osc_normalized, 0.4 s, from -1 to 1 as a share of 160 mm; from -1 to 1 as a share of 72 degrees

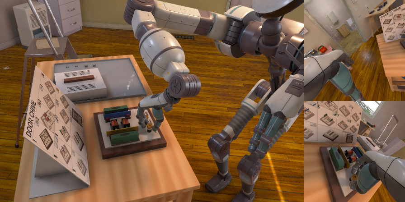R 667 -127 66, -1 -1 -100, 28 -96 1, 24, tips 21 36 153, 33 80 154, 8 81 154. L 617 291 294, 0 0 -100, -100 -9 0, 119, tips 22 14 152, 30 -130 154, 6 -130 154. Base. Camera 1180 470 732, -54 -62 -57, -78 63 5

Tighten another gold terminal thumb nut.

[-0.001, -0.008, 0.042, 0.002, 0.006, 0.346, 0.56, 0.000, 0.000, 0.000, 0.000, 0.000, 0.000, 0.000, 0.000, 0.000, 0.000, 0.000, 0.000, 0.000, 0.000, 0.000, -1.00, 0.000, 0.000, 0.000, 0.000, 0.000, 0.000, 0.000, 0.000, 0.000, 0.000, 0.000, 0.000]
